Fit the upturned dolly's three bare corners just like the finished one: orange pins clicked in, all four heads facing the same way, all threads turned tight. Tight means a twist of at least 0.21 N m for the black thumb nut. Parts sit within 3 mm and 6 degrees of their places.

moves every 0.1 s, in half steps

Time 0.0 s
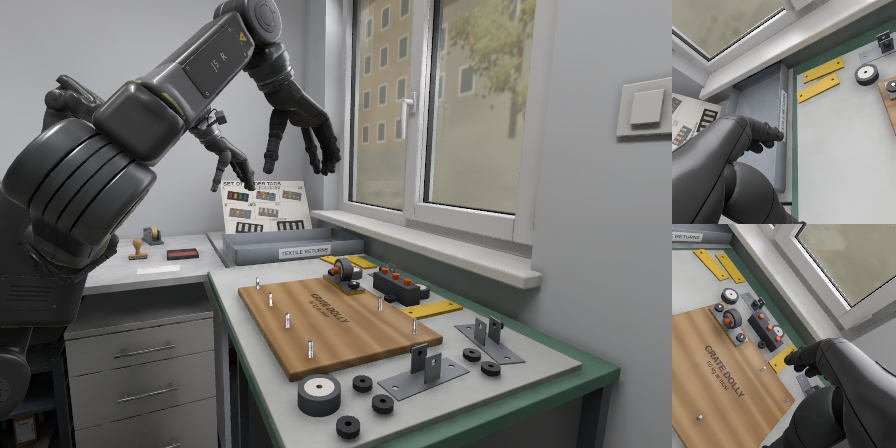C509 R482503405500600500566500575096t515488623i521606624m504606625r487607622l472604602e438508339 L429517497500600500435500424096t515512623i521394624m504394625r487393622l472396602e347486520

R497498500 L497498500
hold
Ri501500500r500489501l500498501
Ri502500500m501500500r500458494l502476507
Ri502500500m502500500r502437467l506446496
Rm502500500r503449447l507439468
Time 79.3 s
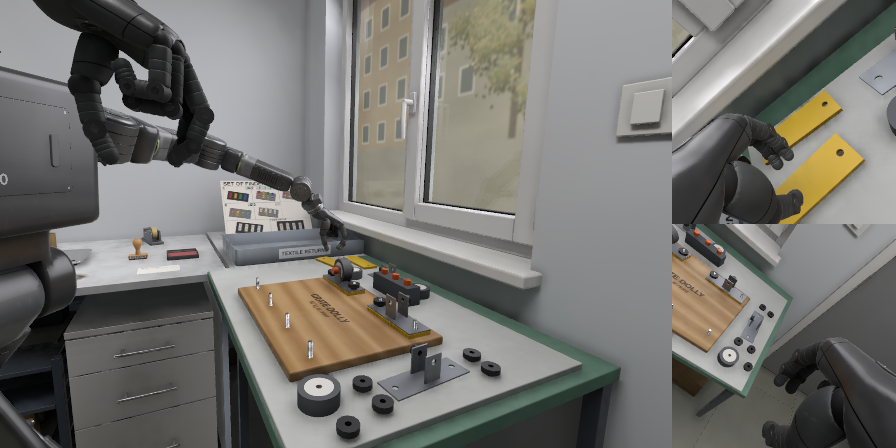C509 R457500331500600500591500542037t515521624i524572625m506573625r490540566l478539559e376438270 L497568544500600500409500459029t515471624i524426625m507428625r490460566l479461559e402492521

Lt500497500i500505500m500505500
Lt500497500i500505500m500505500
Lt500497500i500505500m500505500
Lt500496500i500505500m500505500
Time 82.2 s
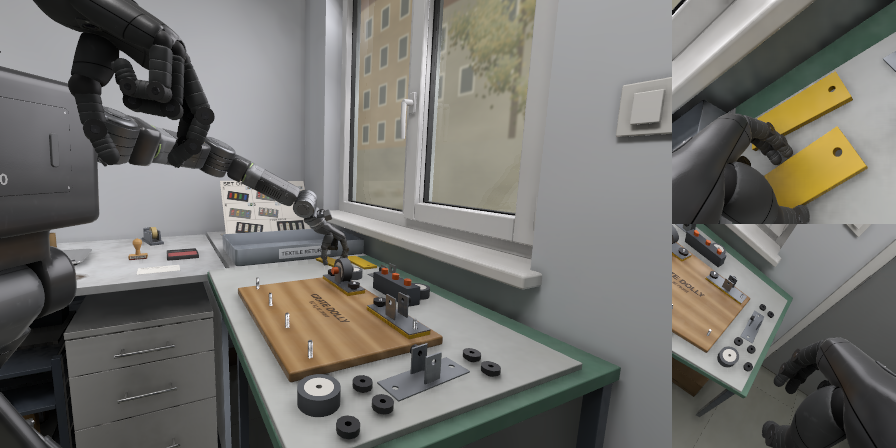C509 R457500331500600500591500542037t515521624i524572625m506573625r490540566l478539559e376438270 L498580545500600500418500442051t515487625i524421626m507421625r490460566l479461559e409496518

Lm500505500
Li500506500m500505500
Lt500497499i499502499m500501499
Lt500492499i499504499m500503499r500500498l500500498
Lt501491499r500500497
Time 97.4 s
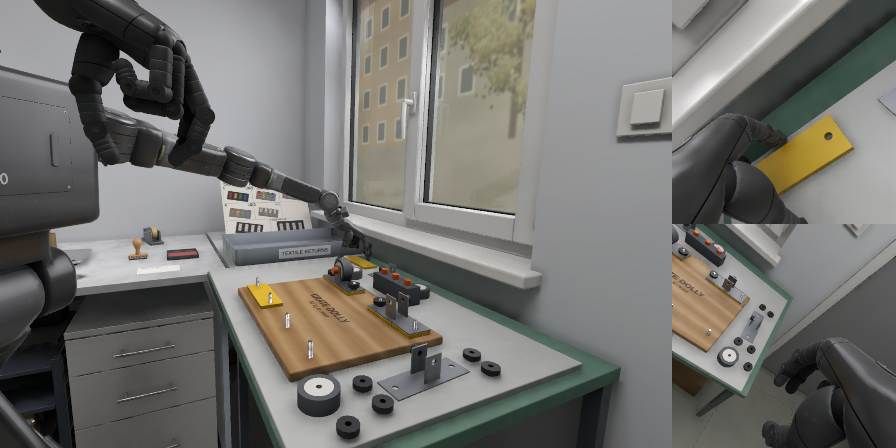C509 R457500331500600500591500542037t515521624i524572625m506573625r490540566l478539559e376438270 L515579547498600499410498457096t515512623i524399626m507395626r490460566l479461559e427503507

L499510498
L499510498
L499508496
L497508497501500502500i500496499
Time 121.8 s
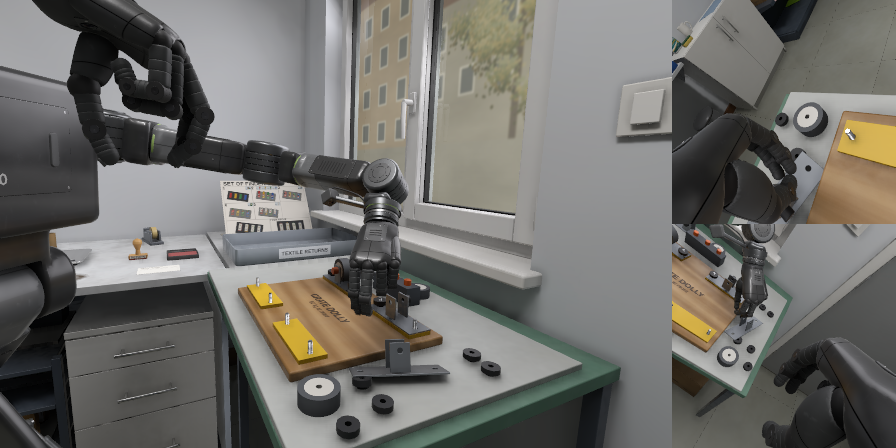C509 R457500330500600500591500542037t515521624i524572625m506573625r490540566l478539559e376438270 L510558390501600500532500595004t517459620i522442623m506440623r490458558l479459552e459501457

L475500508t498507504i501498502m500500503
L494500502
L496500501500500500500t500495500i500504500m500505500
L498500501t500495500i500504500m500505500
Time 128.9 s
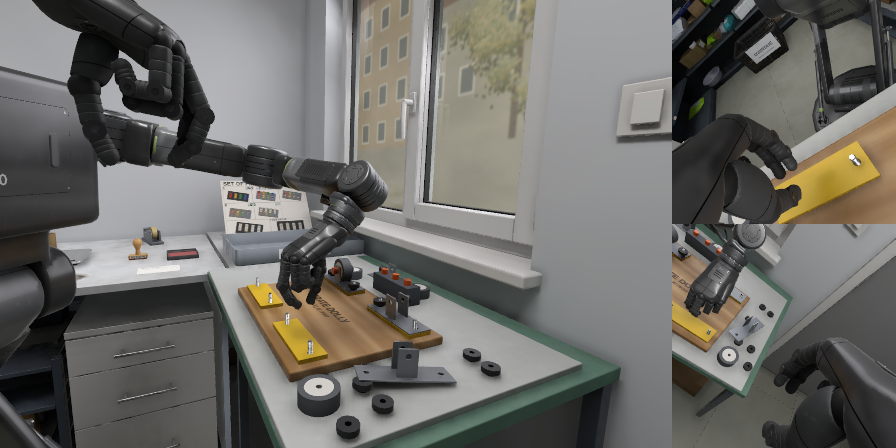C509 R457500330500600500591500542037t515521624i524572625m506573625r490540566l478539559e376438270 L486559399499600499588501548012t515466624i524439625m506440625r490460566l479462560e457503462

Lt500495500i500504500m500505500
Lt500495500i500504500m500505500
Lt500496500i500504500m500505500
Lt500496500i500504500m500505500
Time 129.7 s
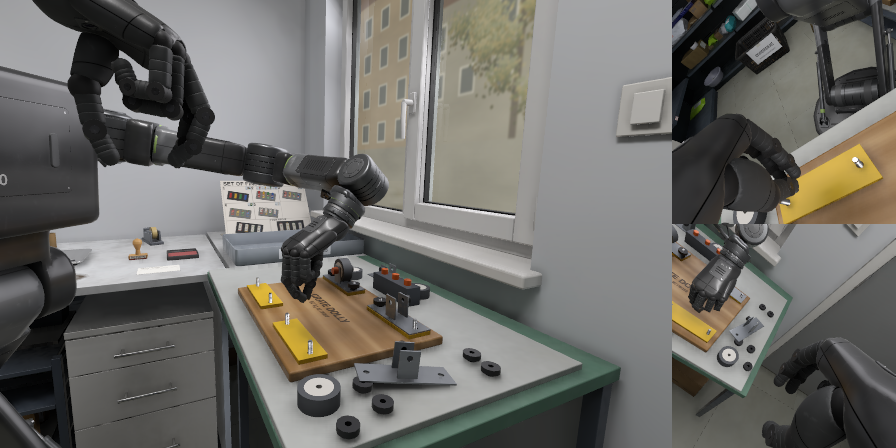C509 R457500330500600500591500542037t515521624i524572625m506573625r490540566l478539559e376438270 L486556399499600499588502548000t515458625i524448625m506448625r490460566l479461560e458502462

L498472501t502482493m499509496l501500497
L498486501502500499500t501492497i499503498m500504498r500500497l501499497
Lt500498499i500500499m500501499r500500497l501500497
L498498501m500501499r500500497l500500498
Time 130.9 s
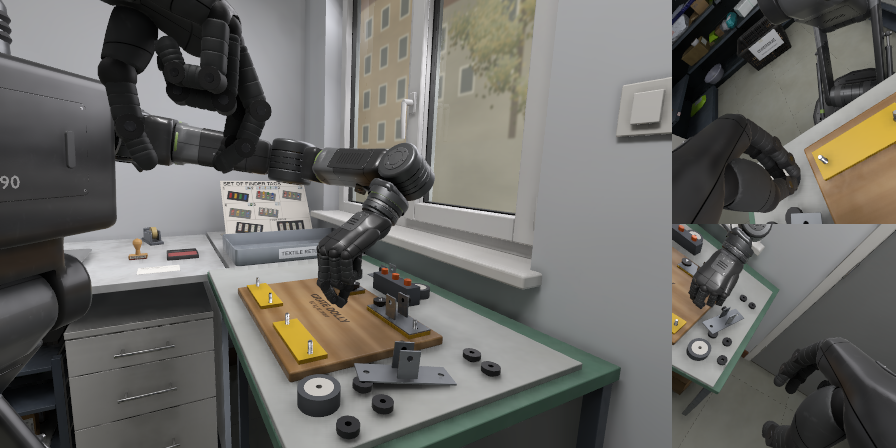C509 R474501315500600500592500540037t515521624i524572625m506573625r490540566l478539559e390438257 L504553383499600501589501546000t515456624i524447625m506449625r490459560l479460555e475500448

hold
hold
hold
hold
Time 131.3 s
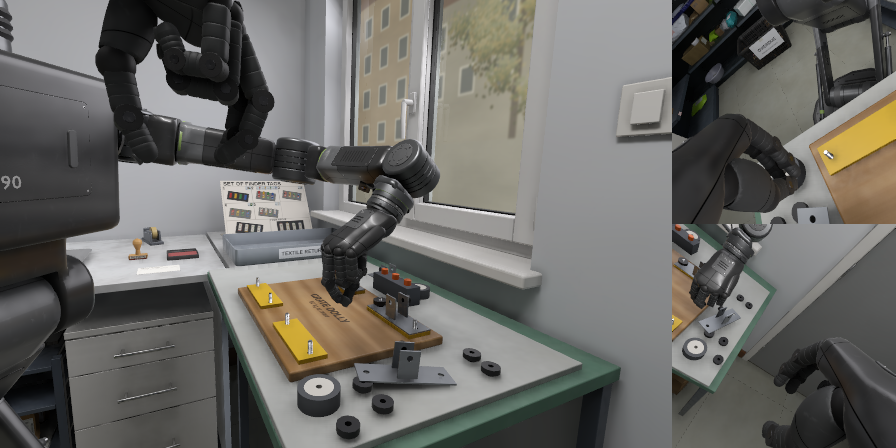C509 R473499315501600500592499540037t515521624i524572625m506573625r490540566l478539559e391438256 L503551384500600500589500546000t515457624i524447625m506449625r490459560l479460555e477500448

hold
hold
hold
hold
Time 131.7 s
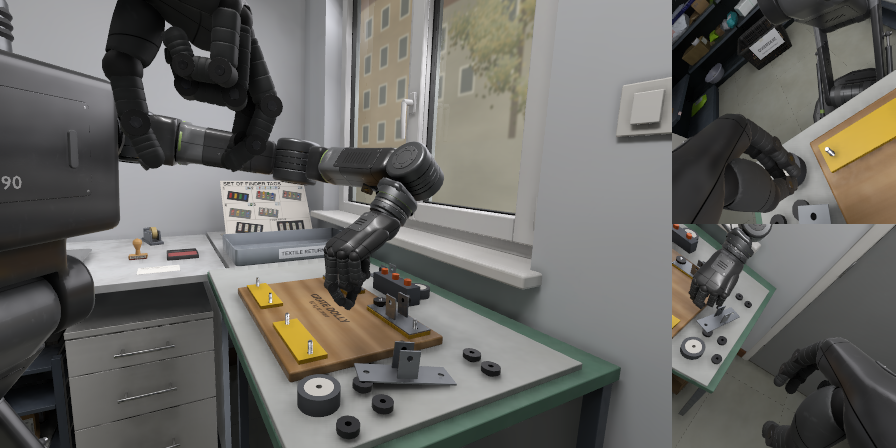C509 R475500314500600500592500540037t515521624i524572625m506573625r490540566l478539559e392438256 L505553382499600500589500546000t515457624i524447625m506449625r490459560l479460555e477500446

hold
hold
L508498501500486500500
L521500497501470502500t500503500i500497500m500496500r500500501l500501501
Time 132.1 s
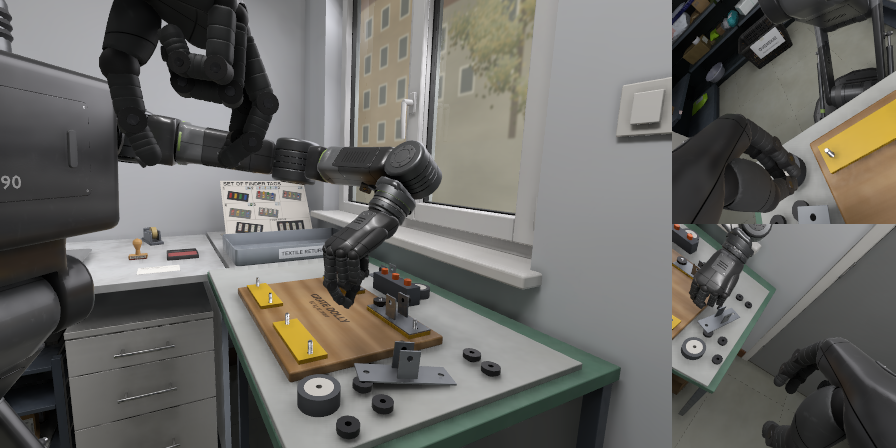C509 R474500314500600500592500540037t515521624i524572625m506573625r490540566l478539559e392438256 L505552382500600500587500549000t515457624i524447625m506449625r490459560l479460555e477500447

L536498498501452504500t500517501i501485501m501482501r500501503l500500502
L541498499501440504500t500528501i501475501m501473501r500502504l500500503
L547498499501432504500t500527500i500477500m500475500
L548498498501430504500i499485499r500500502l500500502e496496520
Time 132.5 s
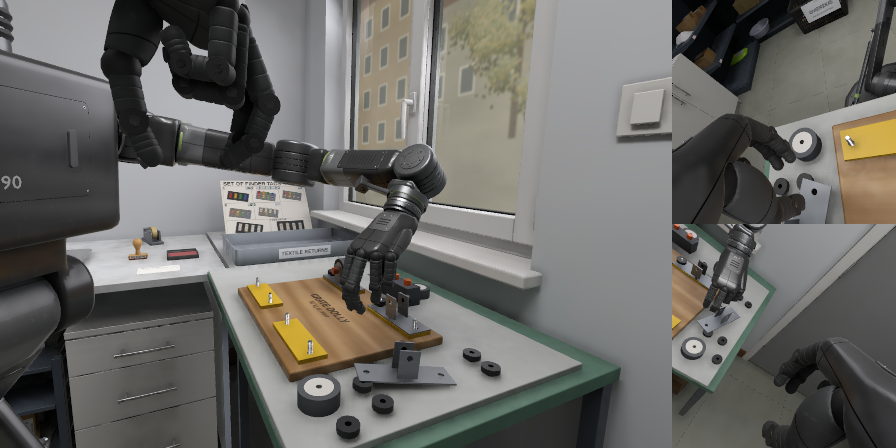C509 R474500314500600500592500540037t515521624i524572625m506573625r490540566l478539559e392438256 L513552382496600501561502579041t515480625i525425626m507424626r490461564l478460557e476501449

L551498498500430506500r500500502e494494521
L548502498498430504500
L541512499498434504500r500500501
L534520500498440504500l501501501
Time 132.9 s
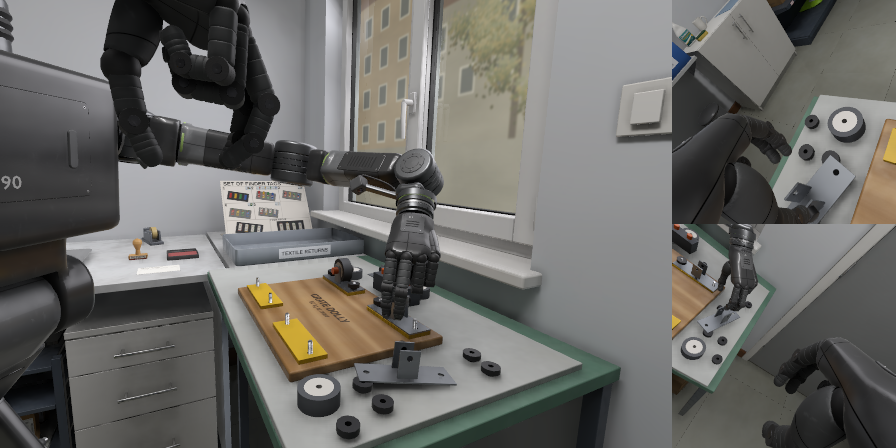C509 R474500314500600500592500540037t515521624i524572625m506573625r490540566l478539559e392438256 L523554381492600498516504599054t515488624i524419625m506419625r490461566l478460558e475501454

L527520501500452503500r500499500
L516516500498464501500
L507506499
L501502502499494498500
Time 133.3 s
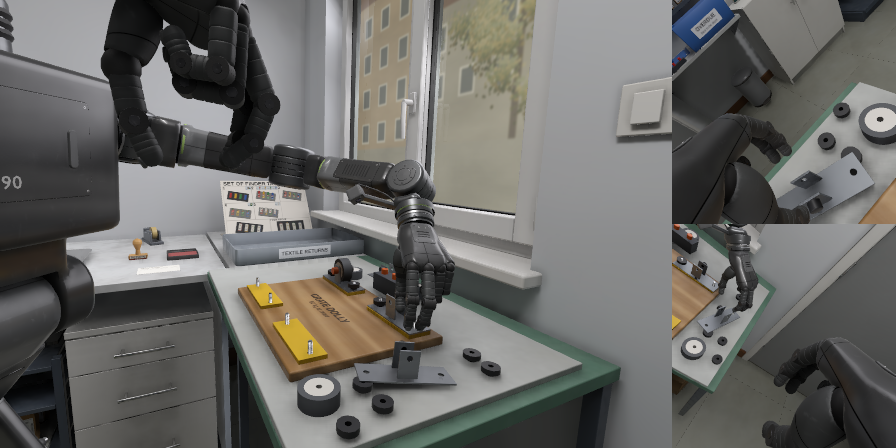C509 R474500314500600500592500540037t515521624i524572625m506573625r490540566l478539559e392438256 L528557381491599495489504599054t515488624i524419625m506418625r490460566l479461559e474503457

hold
L497498500500500500500
L497500500
L497518500e502502496
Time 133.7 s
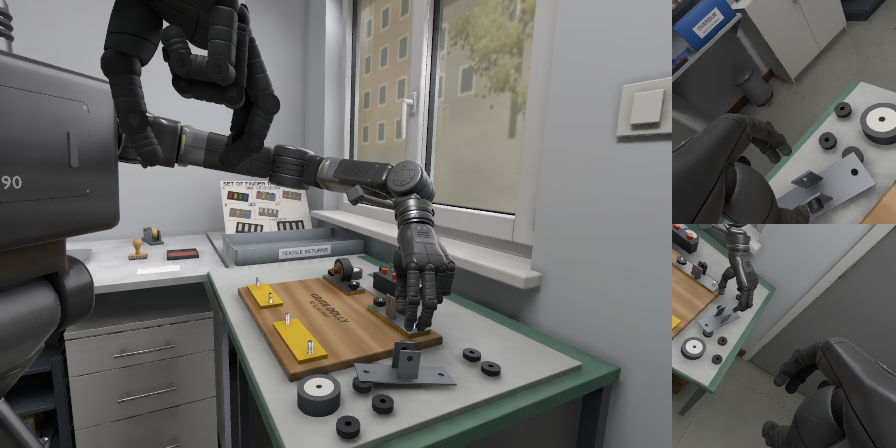C509 R474500314500600500592500540037t515521624i524572625m506573625r490540566l478539559e392438256 L528558380492599494488505599054t515488624i524419625m506418625r490460566l479461559e473503457

L499538498
L499550498502500499500
L498552501
L498544501
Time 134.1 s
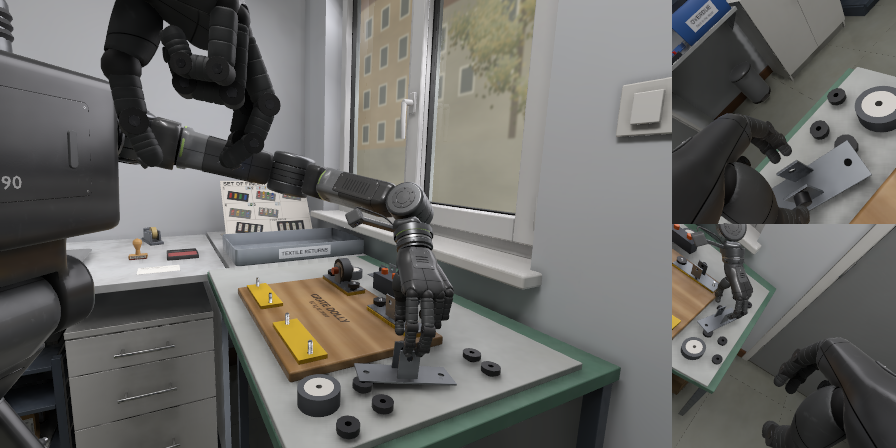C509 R475500314500600500592500540037t515521624i524572625m506573625r490540566l478539559e392438256 L528568380492600495488504599054t515488624i524419625m506418625r490460566l479461559e473507455

L498534501
L497518500
L497506500
hold
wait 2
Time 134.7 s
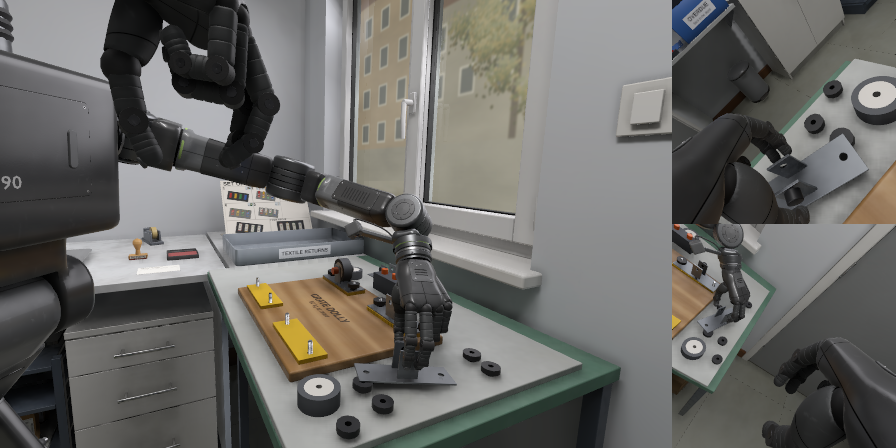C509 R474500314500600500592500540037t515521624i524572625m506573625r490540566l478539559e392438256 L527572380492600495489504599054t515488624i524419625m506418625r490460566l479461559e473510454

hold
Lt500495500i500505500m500505500
hold
Lt500495500i500505500m500505500
Lt500496500i500505500m500505500
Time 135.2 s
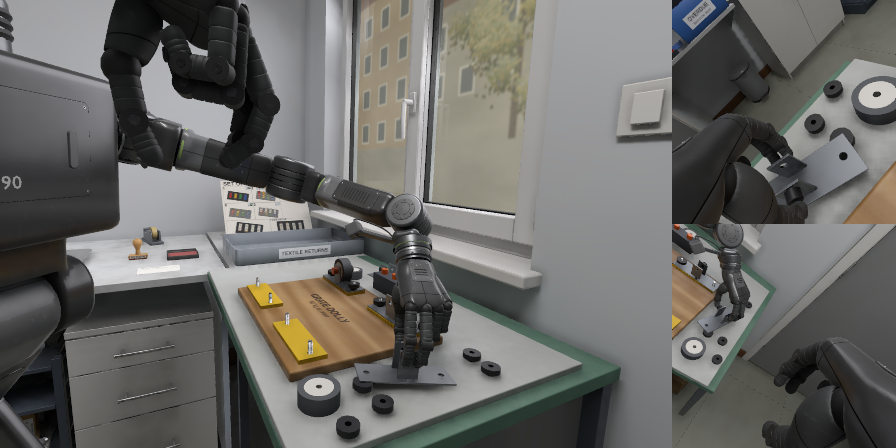C509 R474500314500600500592500540037t515521624i524572625m506573625r490540566l478539559e392438256 L528572380492600495488504599044t515483624i524424625m506424625r490460566l479461559e473510454

Lt500496500i500505500m500505500
Lt500501500i500505500m500505500
Lt500496500i500501500m500501500
Lt501487498i499504499m500504498r500500498l500500498
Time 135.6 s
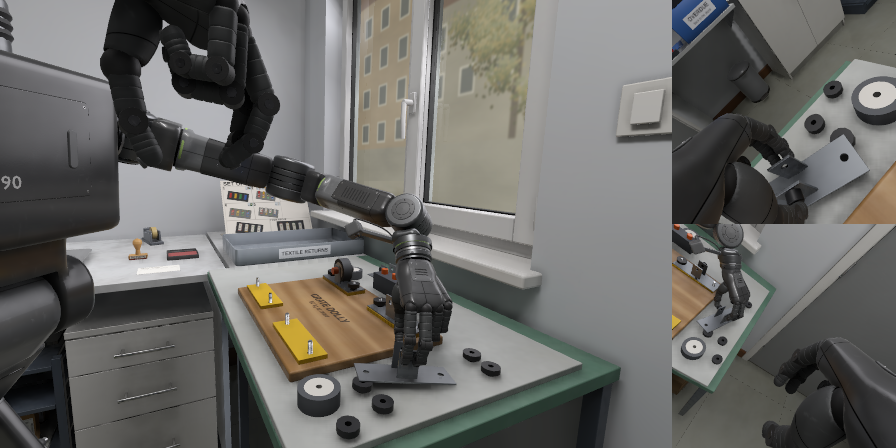C509 R474500314500600500592500540037t515521624i524572625m506573625r490540566l478539559e392438256 L527572380492600495489504599042t515483624i524427626m506427626r490460566l479461559e473510454

Lt501478495i499507498m500507497r500500497
Lt502478495i499509498m500509497l501500497
Lt501478495i499512498m500511497r500500497
Lr500500497l501499498
L498496501l500500498
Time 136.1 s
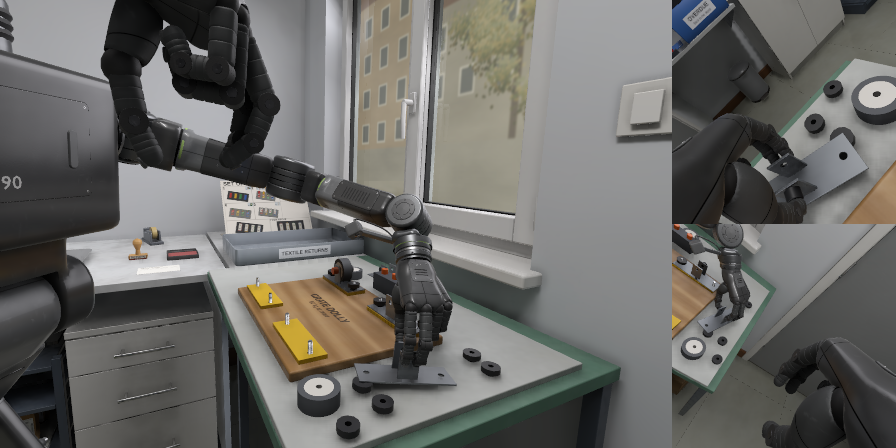C509 R474500314500600500592500540037t515521624i524572625m506573625r490540566l478539559e392438256 L528572380492600495488504599039t515480624i524427625m507426625r490460562l479460556e473510454

L498492501r500500497l500500498
L498484501
L498470501t502479495r500499497l500499498
L488460505500510500500
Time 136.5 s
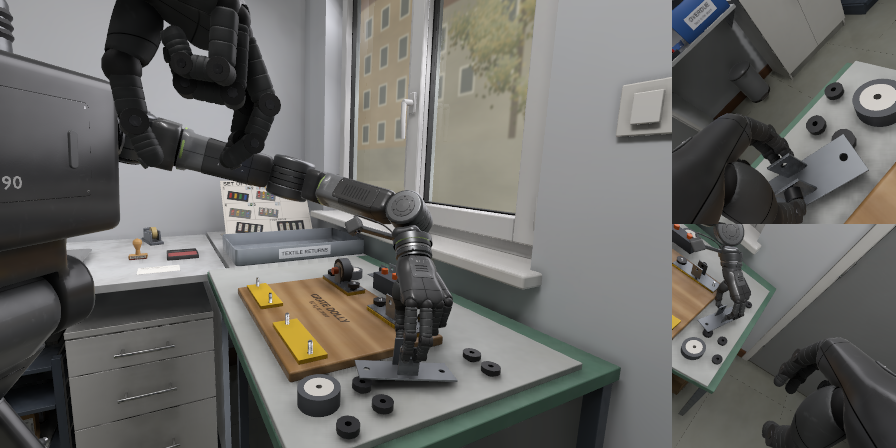C509 R475500314500600500592500540037t515521624i524572625m506573625r490540566l478539559e392438256 L528570380492600495488504599039t515480624i524427626m507427625r491460559l479460554e473509455

L472454511502526499500
L452456518500542497500r499499498l500499498e499478517
L433458526502556496500e496478522
L419470535502566496500e491486526
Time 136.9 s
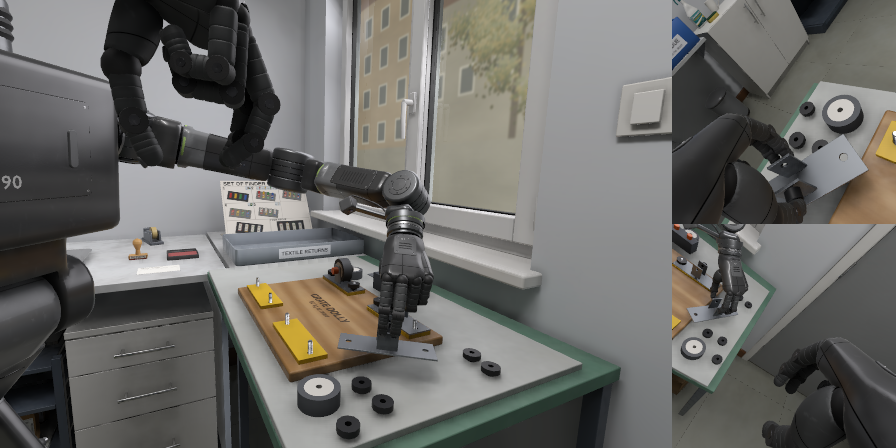C509 R474500314500600500592500540037t515521624i524572625m506573625r490540566l478539559e392438256 L519561384493600498516503599039t515480624i524427626m507427625r490459556l478459551e472504459

L414480538502570496500r500498499e489492528
L409490539500570497500e486494530
L408494537499570496500
L408496540499570496500
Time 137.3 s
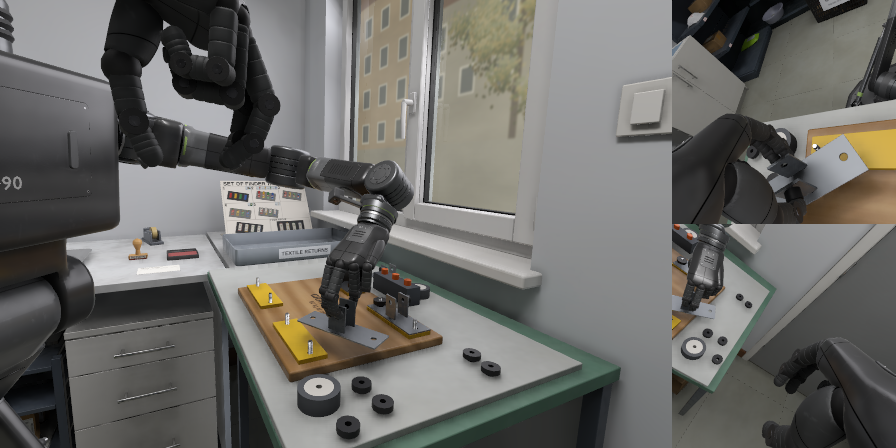C509 R475500314500600500592500540037t515521624i524572625m506573625r490540566l478539559e392439256 L501559392497600501561501579039t515480624i524427626m507427625r490457556l478459551e470503465

L411498537499566496500
L422498533499556498500
L441498524499544498500
L463498516500528500500
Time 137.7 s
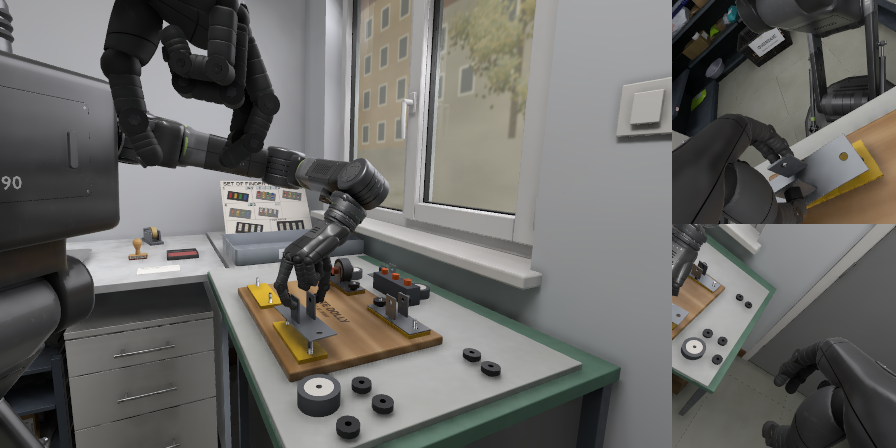C509 R474500314500600500592500540037t515521624i524572625m506573625r490540566l478539559e392439256 L486559399500600500587500549039t515480624i524427626m507427625r490457556l478459551e467504470

Le500494503
L494498502
L498498501500500500500
hold
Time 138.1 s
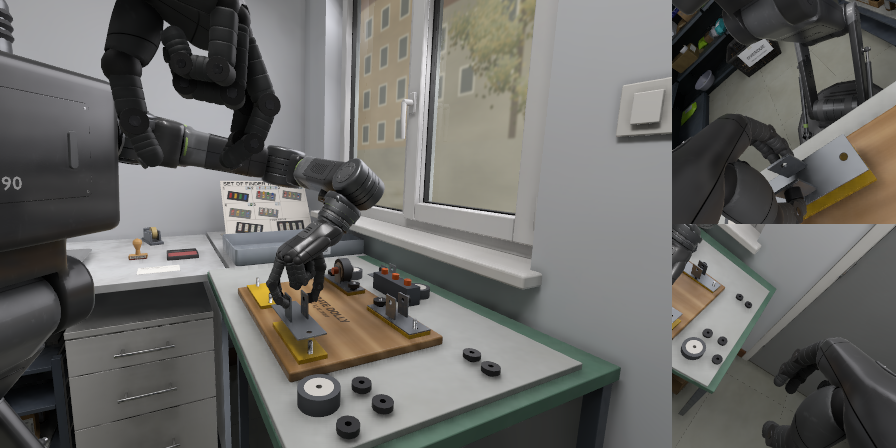C509 R475500314500600500592500540037t515521624i524572625m506573625r490540566l478539559e392439256 L484559400500600501590500544039t515480624i524427626m507427625r490457556l478459551e467503471

hold
L500504500500500503500
L503512500
L503514500498502501500
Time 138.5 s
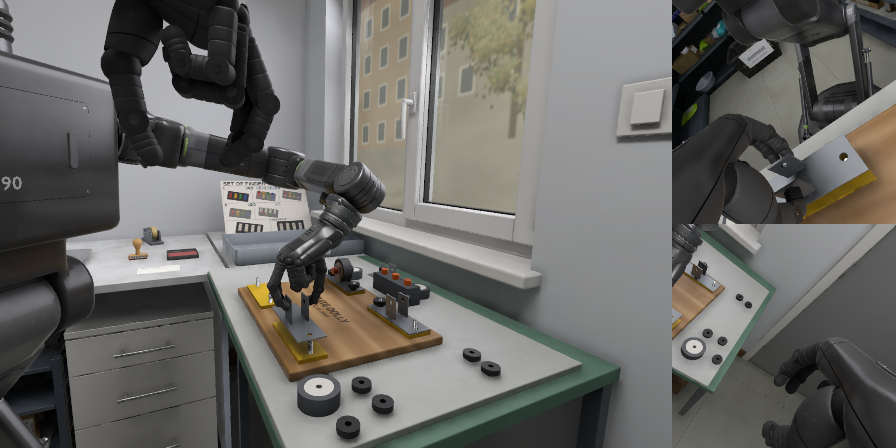C509 R474500314500600500592500540037t515521624i524572625m506573625r490540566l478539559e392439256 L484560400499600500590501544039t515480624i524427626m507427625r490457556l478459551e467504470

L501514502498502501500
L498516501
L498518501t503479495m499511497
L497520500
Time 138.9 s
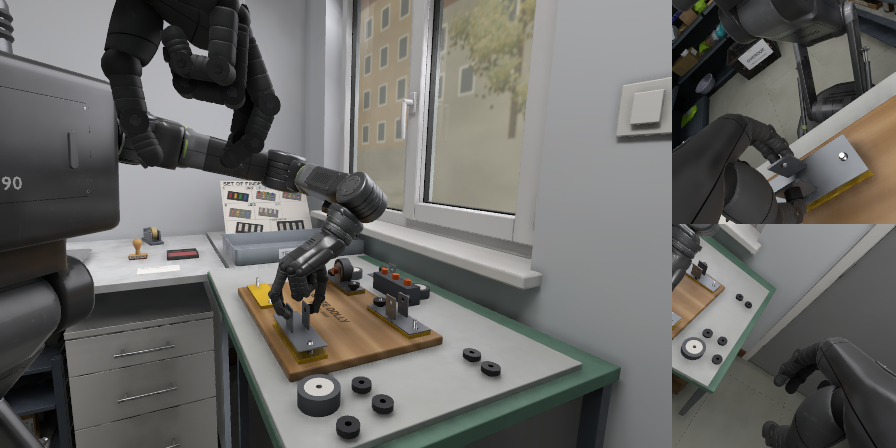C509 R474500314500600500592500540037t515521624i524572625m506573625r490540566l478539559e392439256 L485564400498600500590502543039t515480624i524427626m506427625r490457556l478459551e467506469

L499520498
hold
L498502501
hold
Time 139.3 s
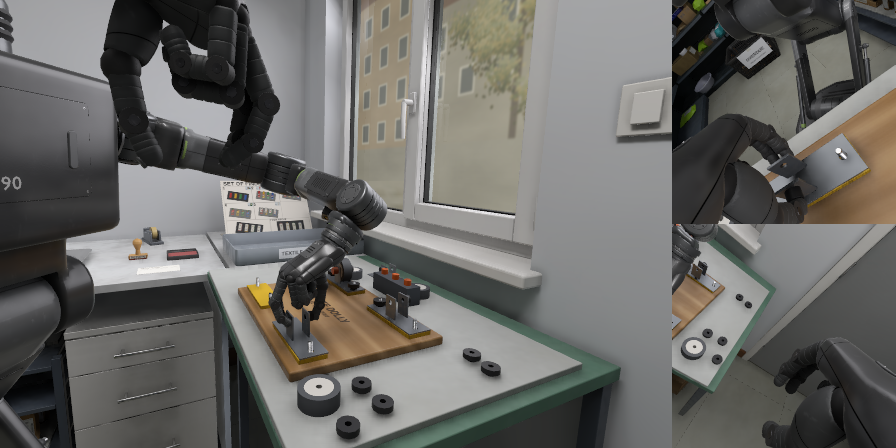C509 R474500314500600500592500540037t515521624i524572625m506573625r490540566l478539559e392439256 L485567400498600500590502543039t516480624i524427626m506427625r490457556l478459551e467507469

hold
L498500501t501484497i499509498m500508498
Lt500494499i500503499m500503499
Lt500501500i500499500m500499500
Lt500501500i500499500m500499500
Lt500502500i500498500m500498500
Lt500502500i500498500m500498500
Lt500505500i500494500m500494500r500501501l500501501
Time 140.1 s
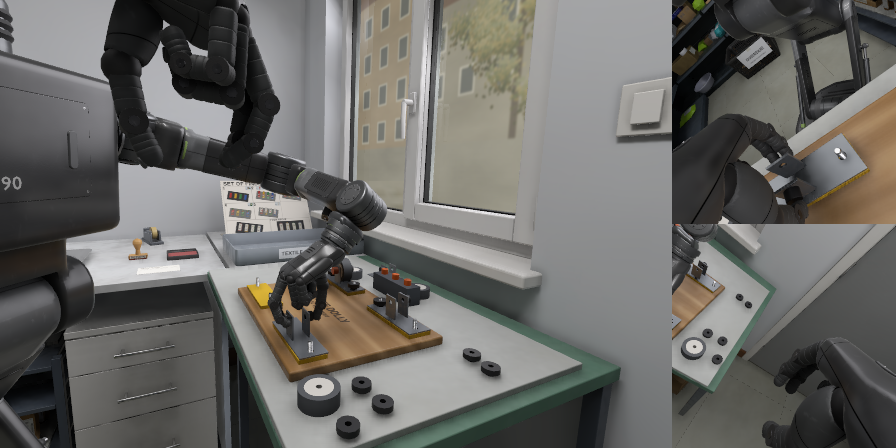C509 R474500314500600500592500540037t515521624i524572625m506573625r490540566l478539559e392439256 L485568400498600500590502543045t516484624i524424625m506424625r490457556l478459551e467507469

Lr500501502l501502503
Lt499503500r500502506l500502505
Lr500501504
L499494498r500503504
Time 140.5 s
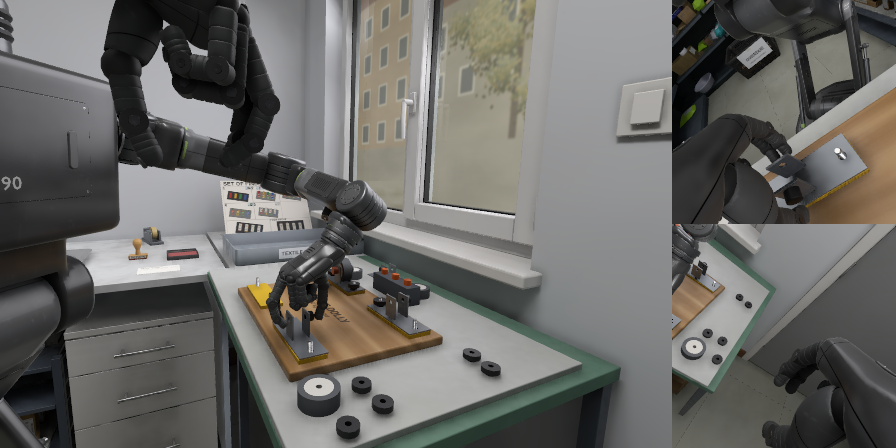C509 R474500314500600500592500540037t515521624i524572625m506573625r490540566l478539559e392439256 L485568400498600500590502543054t515487624i524419625m506419625r490459561l478461556e467507469

L499480498r500501505l501500502
L500464497500498500500
L505454485500490500500l501500502
L512452465500480500500l500500502e509476492
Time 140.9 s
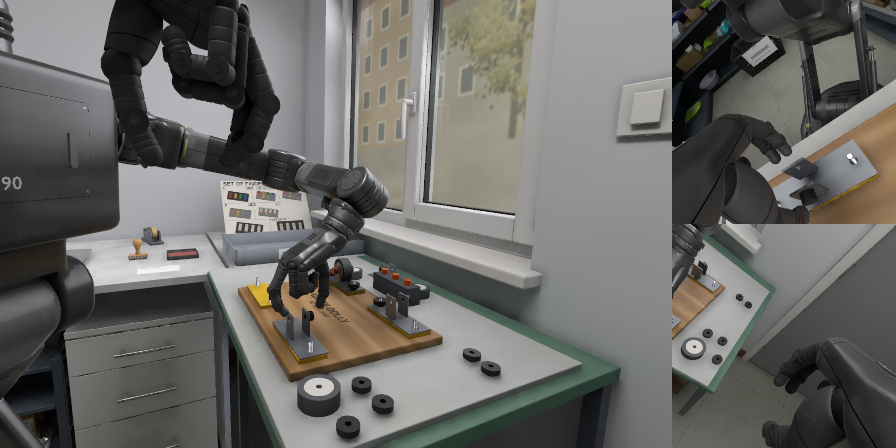C509 R474500314500600500592500540037t515521624i524572625m506573625r490540566l478539559e392439256 L486560398498600500588502547054t515488624i524419625m506419625r490460565l479461558e467505469

L525454437499466498500r500500501
L534460410500454500500l500500502
L541476391502448499500
L545488384500444497500
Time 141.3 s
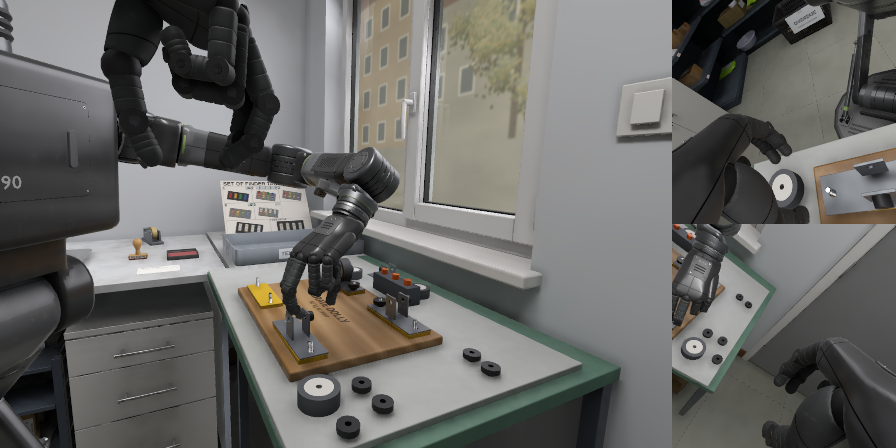C509 R474500314500600500592500540037t515521624i524572625m506573625r490540566l478539559e392438256 L493554379499600500568501573054t515488624i524419625m506419625r490460566l479461560e472503461

L546498381500444497500e526498432
L544508386499444498500e525498431
L537528402500448497500e517506437
L530548419500454497500e510518447
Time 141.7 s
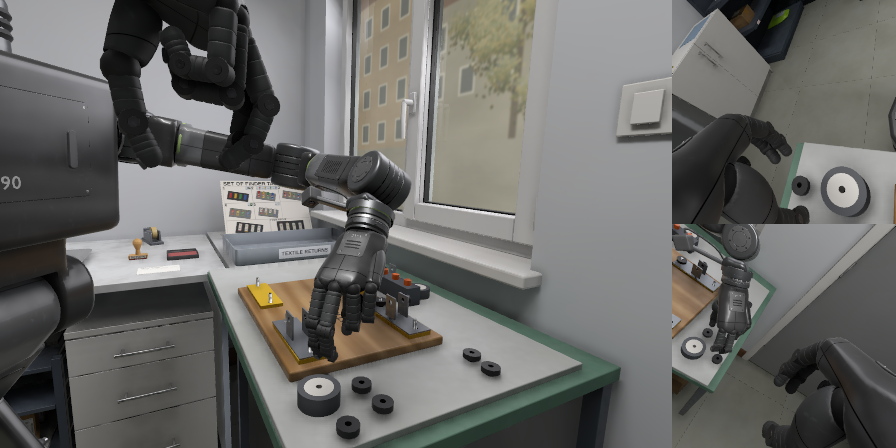C509 R474500314500600500592500540037t515521624i524572625m506573625r490540566l478539559e392438256 L501558356499600501536500593054t515488624i524419625m506419625r490460566l479461560e477503447

L523548441499464498500e504520459
L514542461499474498500
L507522483499486498500
L502508496
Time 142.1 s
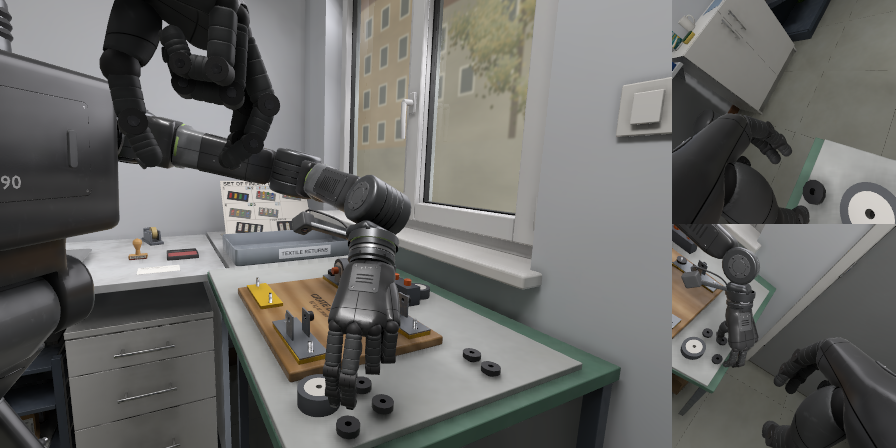C509 R474500314500600500592500540037t515521624i524572625m506573625r490540566l478539559e392438256 L504565349499600500521500598054t515488624i524419625m506419625r490460566l479461560e477506440

hold
L497498503500500497500
hold
hold
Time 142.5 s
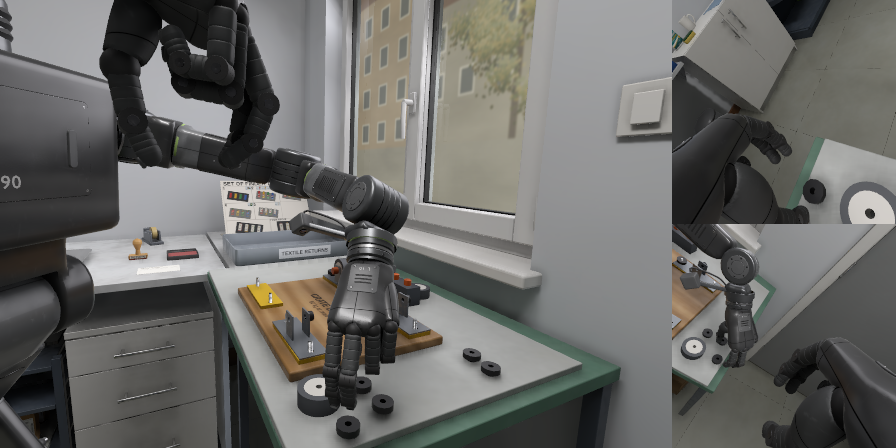C509 R474500314500600500592500540037t515521624i524572625m506573625r490540566l478539559e392438256 L504565349500600500521500598054t515488624i524419625m506419625r490460566l479461560e477506440

hold
hold
L500498503
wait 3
L500520503t500495500i500505500m500505500
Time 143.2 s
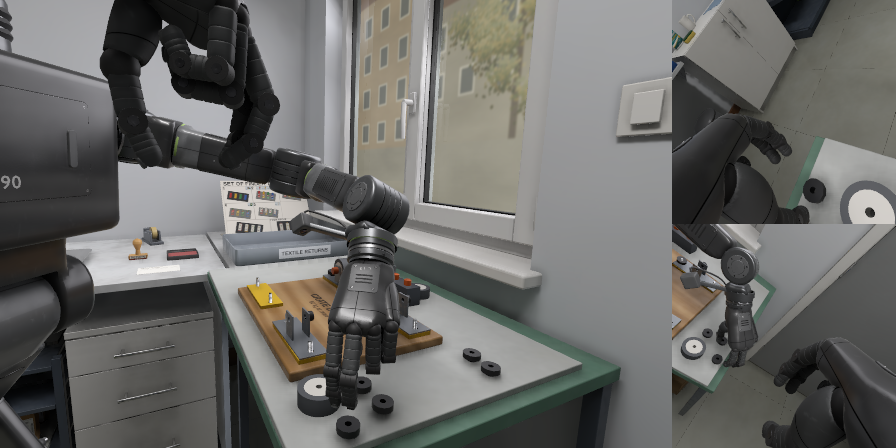C509 R474500314500600500592500540037t515521624i524572625m506573625r490540566l478539559e392438256 L504565349500600500521500598054t515488624i524419625m506419625r490460566l479461560e477506440

L500540503498500501500
L498552501t500495500i500505500m500505500
L498550501t500499500i500501500m500501500
L498546501t500494499i500503499m500503499r500500499l500500499
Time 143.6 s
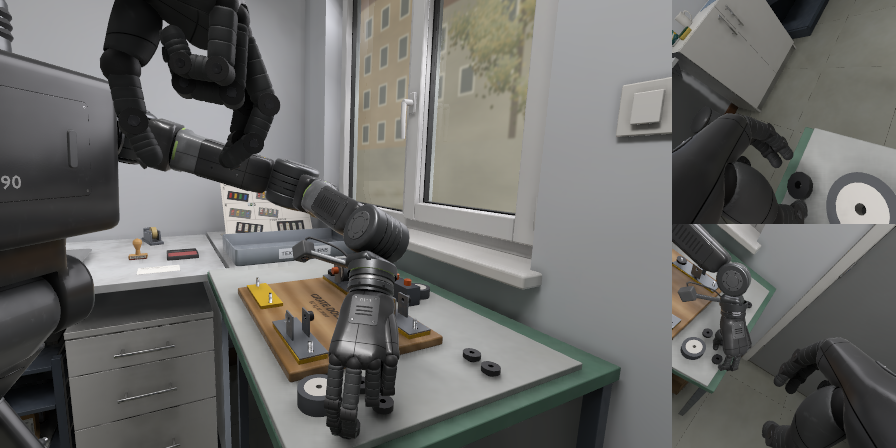C509 R474500314500600500592500540037t515521624i524572625m506573625r490540566l478539559e392438256 L504576349499600500521501598044t515483624i524424625m506424625r490460566l479461560e476512439

L500536503t500499500i500502500m500501500r500499500
L498518501t500496500i500503500m500503500
Lt501489499i499506500m500506499r500499498l500500498
L498498501t500501500i500499500m501500500r500501500l500500501
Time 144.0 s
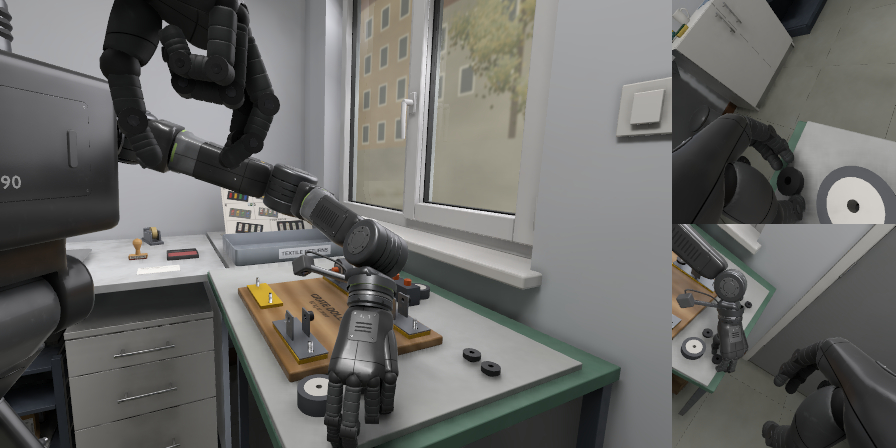C509 R474500314500600500592500540037t515521624i524572625m506573625r490540566l478539559e392438256 L504580349500600500521500598031t516475624i523429625m506429624r490459565l478461558e475515438

Li500498500m500498500r500501501e503492500
Lt499506501
hold
Lt500498500i500502500m500502500
Lt500494500i500505500m500504500
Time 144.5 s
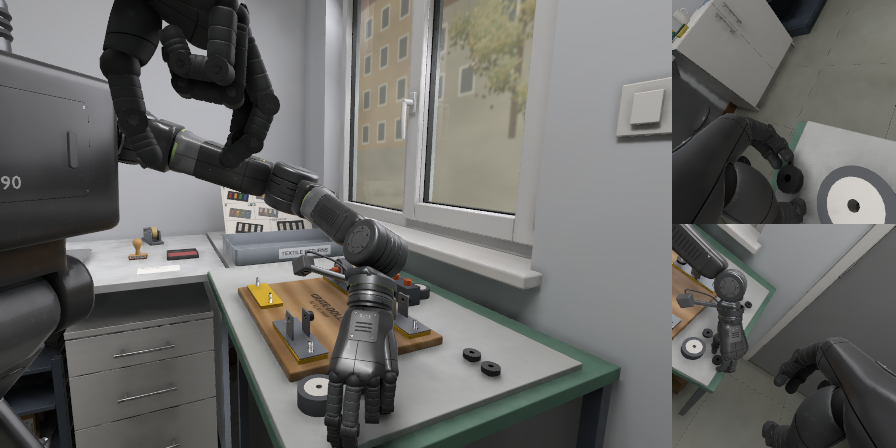C509 R474500314500600500592500540037t515521624i524572625m506573625r490540566l478539559e392438256 L504580349500600500521500598038t515479624i523427625m506427625r490460566l478461560e476514438

Lt500494500
Lt500495500i500505500m500504500
Lt500496500i500505500m500504500
Lt500496500m500504500
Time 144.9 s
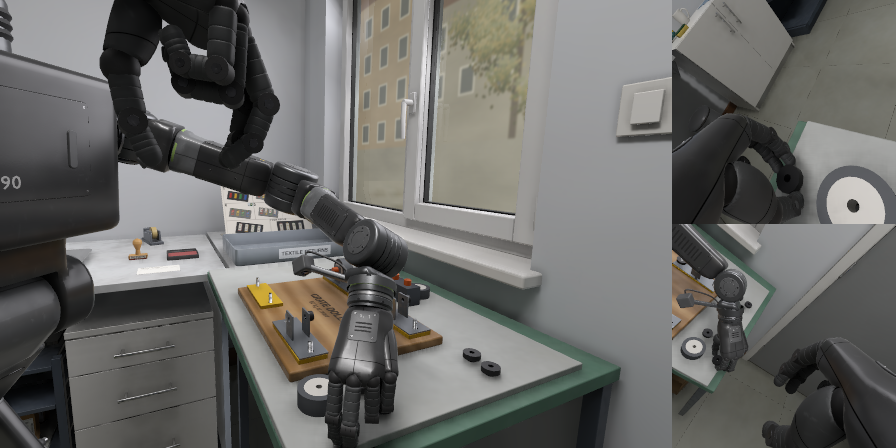C509 R474500314500600500592500540037t515521624i524572625m506573625r490540566l478539559e392438256 L504580349500600500521500598026t515474625i524433625m506432625r490460566l478461560e476514438

Lt500496500i500505500m500504500
Lt500501500i500499500m500504500
Lt500497499i500502500m500501500
Lt501489497i499504499m500502499r500499498l501500498
